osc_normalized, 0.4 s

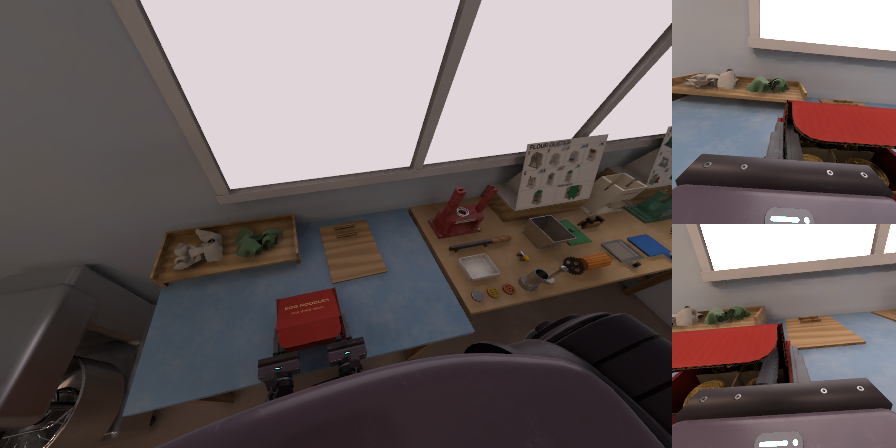R 342 -94 108, 99 -7 -11, -7 -100 0, 16. L 358 98 107, 99 -7 -10, -7 -100 0, 2. Base. Head -16 50. Camera 126 -21 863, 62 -18 -77, -27 -96 0

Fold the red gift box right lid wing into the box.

[-0.308, -0.094, 0.112, -0.011, 0.121, 0.036, 0.71, -0.003, 0.004, 0.001, 0.000, 0.000, 0.000, 1.00, 0.000, 0.000, 0.000, 0.000, 0.000]
